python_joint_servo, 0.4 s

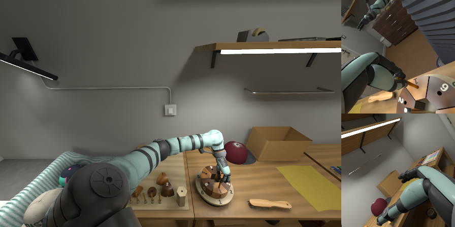R joints -33 25 9 127 120 -29 11, 320 -274 1075, 49 87 -2, 87 -49 6, 81, tips 13 -10 103, 18 89 104, 3 90 105. L joints 51 36 -44 67 130 -103 -52, 472 144 976, -3 -4 -100, 39 92 -5, 1, tips 12 -32 105, 18 -47 106, 3 -44 105. Torso joints 379. Base. Head 46 28. Camera 64 65 1539, 60 64 -48, 72 -69 -1
right.servo_j([-0.573, 0.432, 0.158, 2.211, 2.090, -0.504, 0.194])
right.gripper.move(0.081)
right.move_thumb(0.013, -0.010, 0.103)
right.move_index(0.018, 0.089, 0.104)
right.move_middle(0.003, 0.090, 0.105)
left.servo_j([0.894, 0.623, -0.772, 1.171, 2.277, -1.797, -0.908])
left.gripper.move(0.001)
left.move_thumb(0.012, -0.032, 0.105)
left.move_index(0.018, -0.047, 0.106)
left.move_middle(0.003, -0.044, 0.105)
torso.move(0.379)
base.move(0.000, 0.000, 0.000)
head.move(0.809, 0.489)

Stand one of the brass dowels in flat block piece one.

left.servo_j([0.893, 0.622, -0.772, 1.170, 2.276, -1.797, -0.909])
left.gripper.move(0.018)
left.move_thumb(0.012, -0.023, 0.104)
left.move_index(0.018, -0.058, 0.105)
left.move_middle(0.003, -0.057, 0.104)
head.move(0.808, 0.488)
